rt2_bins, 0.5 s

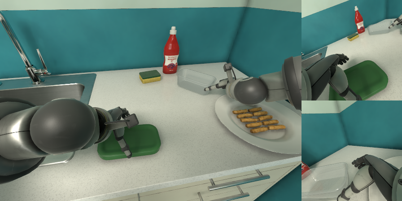R 731 -357 956, 75 32 -58, 39 -92 0, 81, tips 13 -10 103, 18 89 104, 3 90 105, -11 90 102, -24 88 86. L 548 1 955, 4 -35 -93, -100 -1 -4, 81, tips 12 24 95, 18 -103 95, 3 -103 97, -11 -104 93, -24 -99 77. Camera 299 -15 1252, 78 -14 -61, -18 -98 0

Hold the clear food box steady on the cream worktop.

0 139 139 119 128 128 128 0 128 128 128 128 128 128 128 128 128 128 128 128 128 128 128 126 125 105 127 130 128 0 128 128 128 128 128 128 128 128 128 128 128 128 128 128 128
